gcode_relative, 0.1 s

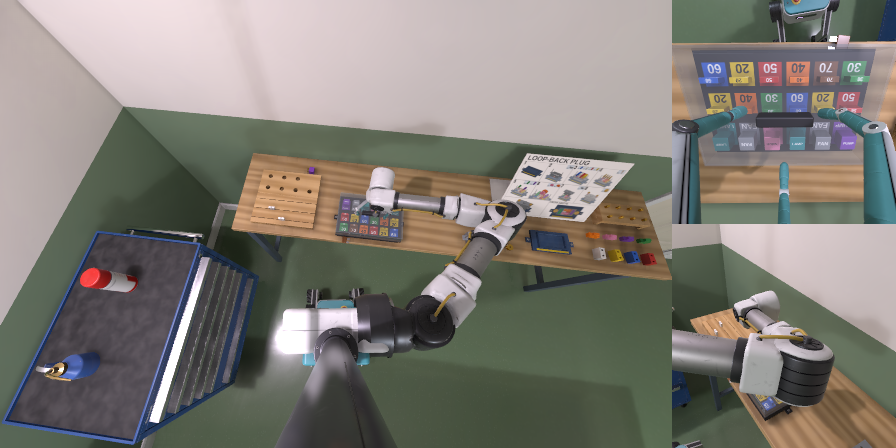R 501 -173 84, 10 -1 -100, 62 78 5, 115, tips 0 -69 199, 55 33 200, -51 30 199. Base. Camera 33 -10 1112, 36 0 -93, -1 -100 0

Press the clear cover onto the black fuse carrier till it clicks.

G91 G1 X0.2 Y0.3 Z6.3 A0.0 B0.0 C0.0 S124.1
M100 (thumb) 0.0 5.1 -0.2
M100 (index) 1.1 0.7 -0.3
